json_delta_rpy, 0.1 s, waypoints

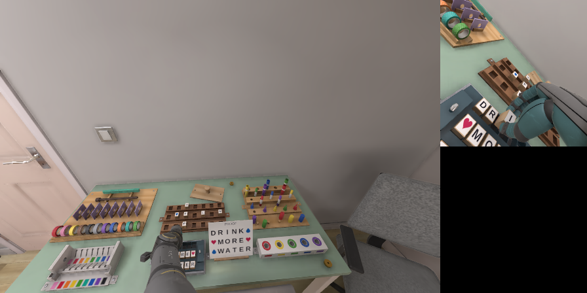R 347 301 64, 0 0 -100, 100 -2 0, 17, tips 13 24 105, 17 53 105, 3 53 106. Base. Camera 28 152 723, 84 -8 -53, -9 -100 0

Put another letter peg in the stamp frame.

{"arm": {"position": {"x": 0.9, "y": -0.5, "z": -4.7}, "rotation": {"roll": 0.0, "pitch": 0.0, "yaw": 2.3}, "grip": 0.02, "thumb": {"thumb_x": 1.9, "thumb_y": 19.0, "thumb_z": -6.7}, "index": {"index_x": -0.2, "index_y": -12.0, "index_z": -4.2}, "middle": {"middle_x": 0.5, "middle_y": -7.7, "middle_z": -3.1}}, "base": {"forward": 0.3, "left": -0.4, "turn_left": 0.0}}
